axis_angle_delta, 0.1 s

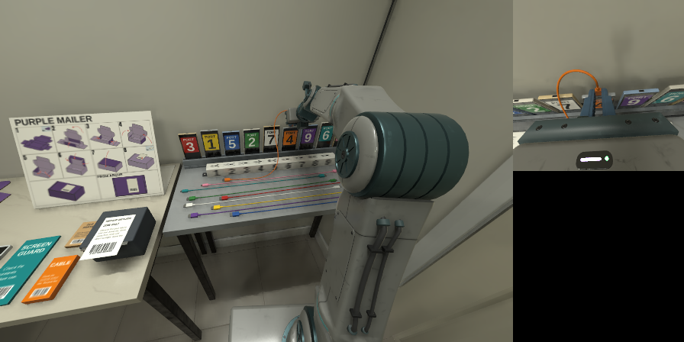R 697 -29 182, 79 10 -61, 13 -99 0, 11. Head -2 38. Camera 9 147 464, 79 -3 -61, -3 -100 0

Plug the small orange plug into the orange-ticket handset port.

position: 0.2 0.0 -1.2; rotation: -0.01 1.00 0.01 1.0; gripper: 0.0
